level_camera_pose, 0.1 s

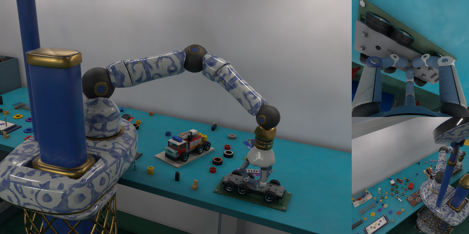R 289 720 1141, -4 100 2, 91 4 -42, 11, tips 0 -14 131, 12 6 130, -12 6 130. Base. Camera 757, 1 39 92, 100 -2 0
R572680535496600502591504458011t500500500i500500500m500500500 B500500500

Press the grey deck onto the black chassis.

R572683535496600502591505458000t500508496i491495495m510495495
